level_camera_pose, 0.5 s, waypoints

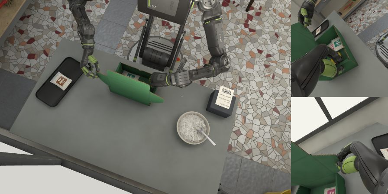R -198 968 428, 64 43 -64, -70 0 -71, 0, tips 15 43 122, 22 55 124, 6 57 124, -10 42 56, -22 41 51. L 105 1056 421, -1 100 0, 94 1 -35, 4, tips 15 -36 124, 23 -55 126, 6 -56 125, -10 -43 56, -22 -42 51. Base. Camera 1134, 4 95 31, 100 -4 0
R451742357564543436430500429000t500500500i500500500m500500500r500500500l500500500 L526764355499600500594501465004t500500500i500500500m500500500r500500500l500500500 B500500500

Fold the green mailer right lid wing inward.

R456743361536543417408500460000t503522490i498488495m499488494 L526764355499600500594501465000t504477491i498513495m499510494l501500500
